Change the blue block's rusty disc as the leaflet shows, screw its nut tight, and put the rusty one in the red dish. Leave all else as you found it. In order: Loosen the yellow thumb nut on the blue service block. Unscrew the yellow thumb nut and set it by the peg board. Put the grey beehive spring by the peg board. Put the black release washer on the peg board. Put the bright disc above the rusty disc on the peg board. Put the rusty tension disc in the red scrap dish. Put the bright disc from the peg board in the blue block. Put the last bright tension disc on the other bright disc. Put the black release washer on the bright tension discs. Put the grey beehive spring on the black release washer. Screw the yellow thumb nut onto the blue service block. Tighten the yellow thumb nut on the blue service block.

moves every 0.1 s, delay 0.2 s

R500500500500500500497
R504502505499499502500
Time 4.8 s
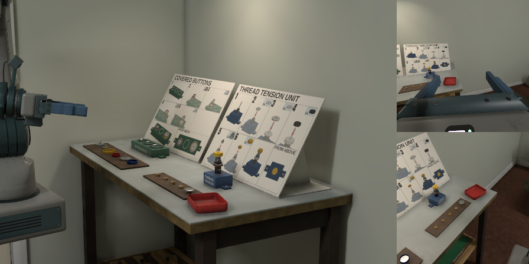C511 R443550559597514522524490403110e378481609

R510504512498499505495
R518506523496498508500
R525509531494497512493
R530511537493496515500
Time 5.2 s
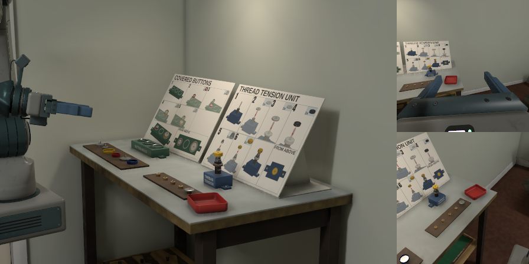C511 R447551564595521523526488404102e376481614

R532512539492496515494
R532512540492495515500
R532512540492495516494
R532511539492496516500e496502513
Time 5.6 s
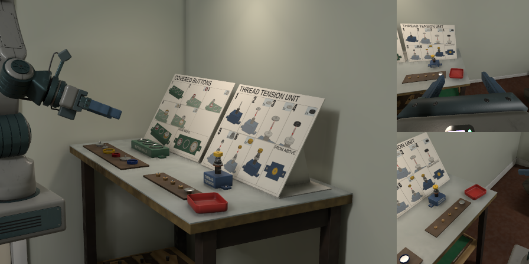C511 R461556580586543526535485408089e370481625

R531511539492496515493
R531511539492496515500
R531511540493496516494
R532511540493496516500
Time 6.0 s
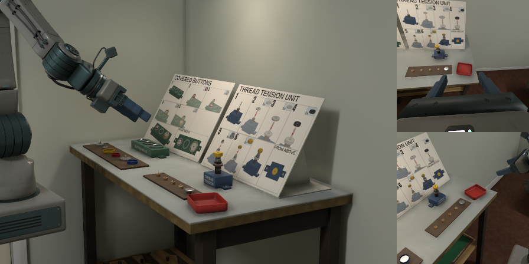C511 R473561595574562525544484411076e369482628

R532510539493495515494
R531510539493495515500
R530510539493495515493
R531510539493496515500
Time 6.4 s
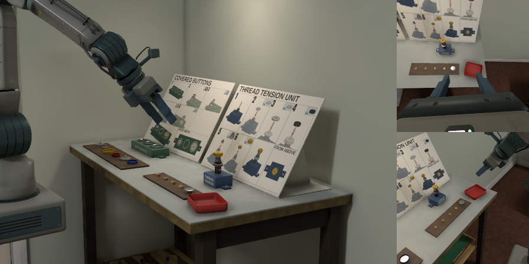C511 R486565612555580522553486416064e376481624

R531509538493496515494
R531510538492496515500
R531510538492496515494e566520481
R530513537492496515500e569526491
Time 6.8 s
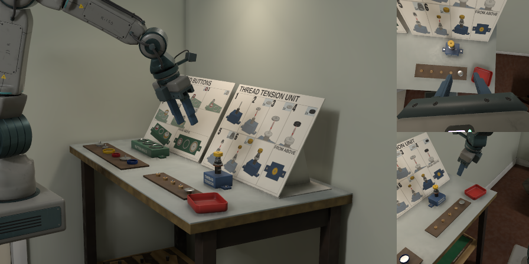C511 R500570629534593515562490422051e395482611

R528516534493496515500
R526521532493497514500
R525524530494497511500
R520522524496497508500
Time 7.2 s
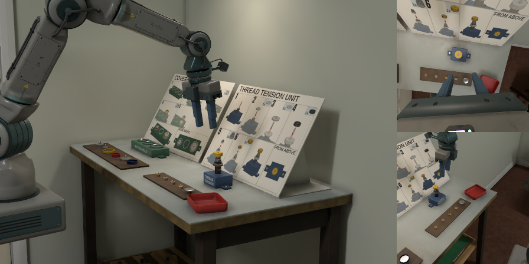C511 R512576644511599506568497426045e424493607

R513516515498498505500
R506509508499499502500
hold
hold
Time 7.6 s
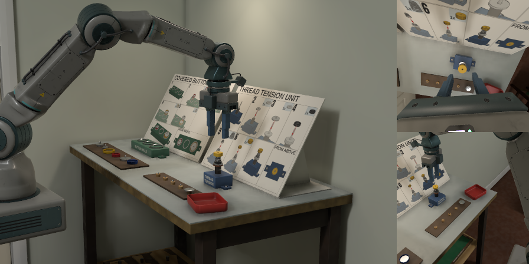C511 R520584653500600500570500429045e442506614

hold
R500501500500501500496
R500506500
R500513499500502500492
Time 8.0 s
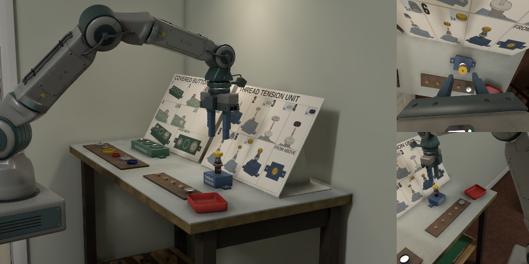C511 R520585653500600500570500429045e443507615

R499518499500503500500
R499521499500504500500e502502505
R499518500500504500500e501501507
R499514500500503500500e501501507
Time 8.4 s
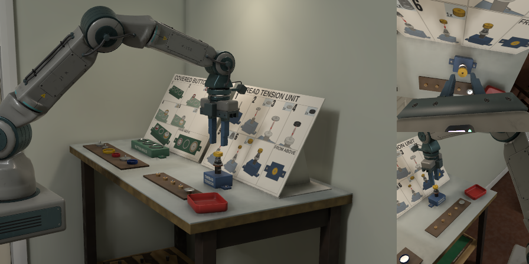C511 R520591653500600500568500426035e444507615

R500511499500502500500e501501506
R500509500500502500500e501501505
R500506500e500500503
hold
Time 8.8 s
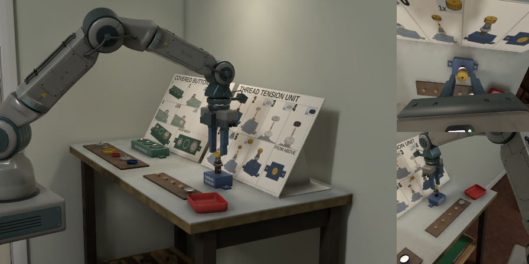C511 R520597653500600500564500423035e445508618

hold
hold
R500499500500500500491
hold
R500500500500500500491
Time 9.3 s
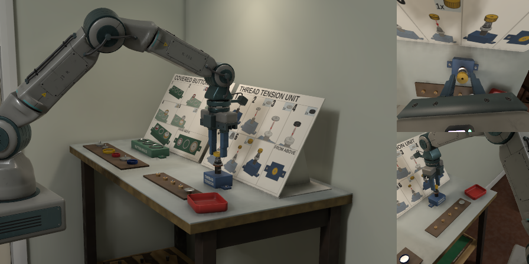C511 R519598653500600500564500423027e445508619

hold
R500500500500500500491
hold
R500500500500488500500
R500500500500467499500
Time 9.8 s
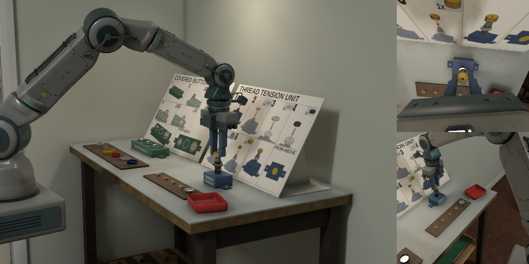C511 R519597653500600500564500423026e445508619

R500500500500452499500
R500499500500447500500e505506484
R500499500500446500500
R500499500501446500500
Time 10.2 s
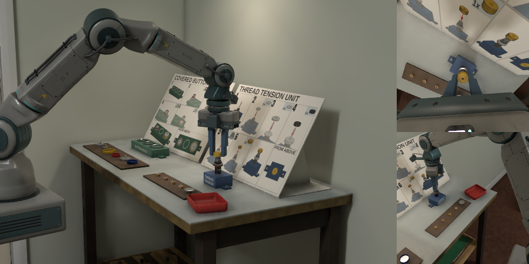C511 R519598653500600500596500473026e446509615

R500499500501446500500e505507485
R500499500500446499500
R500499500500446499500
R500499500500446499500e506509485
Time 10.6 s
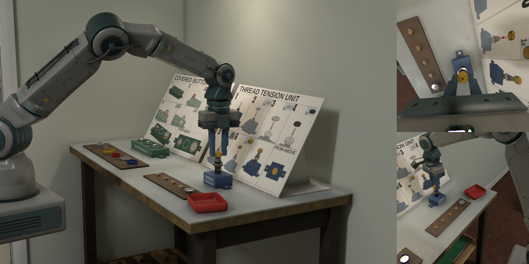C511 R520598653500600500591500541026e448512610

R500499500501446500500
R500498500501446500500
R500498500501446499500e505510486
R499498500501446499500
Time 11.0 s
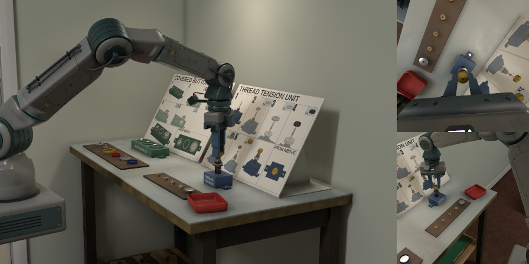C511 R520598653499600500534501594026e451515604

R499498500501446499500e505511486
R499498499500446499500
R500498499500446499500e506512488
R500498499500446499500
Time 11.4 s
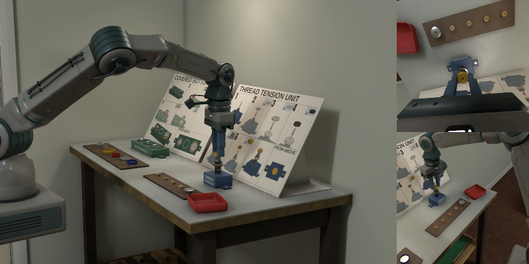C511 R520598653500600500447500585026e453521598

R500498499500446499500
R500498499500446499500e506513490
R500497499500446499500
R500497499500446499500e505513491
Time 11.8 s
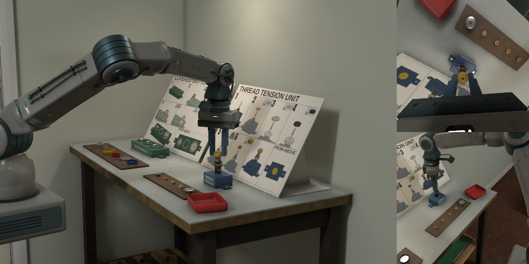C511 R519598653500600500405500531026e455525595

R500497499500446499500
R500497499500447499500e505513493
R501497499500447499500
R501497499500446498500
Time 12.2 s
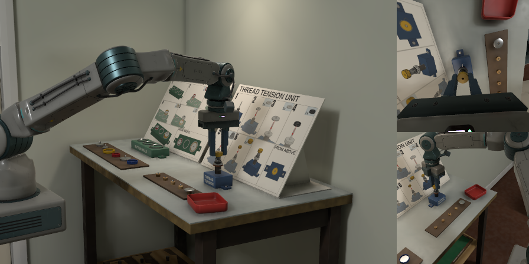C511 R519598653499600500411499454026e458531591

R501497499500446498500e504512493
R501497499500446498500
R501497499501446499500
R501497499501446499500e503512495
